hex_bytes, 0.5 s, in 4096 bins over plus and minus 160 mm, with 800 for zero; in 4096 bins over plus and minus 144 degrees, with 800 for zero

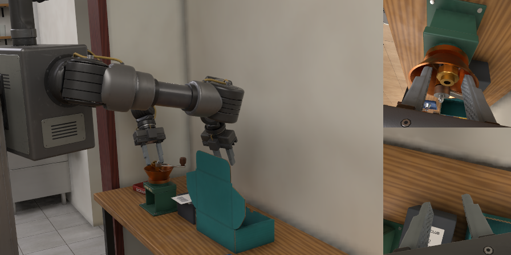R 99 467 1686, 24 91 35, 82 0 -58, 40. L -156 493 1812, 20 87 -44, 91 0 41, 41. Base. Camera 664, -1 20 98, 100 4 0

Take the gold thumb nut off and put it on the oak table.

800800800800800800A1F80680380C7FB7FD804B26800800800
